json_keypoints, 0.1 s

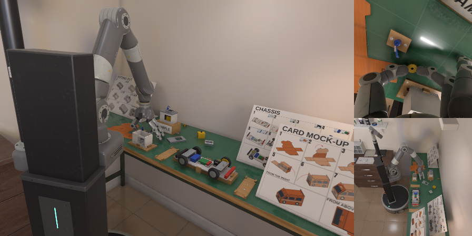R 490 -71 14, 0 0 -100, -4 -100 0, 17, tips 0 -23 158, 30 111 168, 0 18 160, -30 113 167. Base. Camera -641 -450 539, 93 15 -33, 19 -98 7
{"arm": {"points": [490.5, -71.1, 133.8, 491.0, -52.9, 13.7, 489.6, -89.8, 13.8], "thumb": [0.0, -22.6, 158.4], "index": [30.3, 110.7, 168.0], "middle": [0.0, 17.6, 160.1], "ring": [-30.3, 112.6, 166.6]}, "base": [0.0, 0.0, 0.000]}

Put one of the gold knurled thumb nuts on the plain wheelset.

{"arm": {"points": [490.6, -71.0, 140.7, 490.8, -60.2, 20.7, 489.9, -82.4, 20.7], "thumb": [0.0, -12.6, 153.4], "index": [30.3, 102.7, 173.0], "middle": [0.0, 1.6, 152.1], "ring": [-30.3, 104.6, 171.6]}}
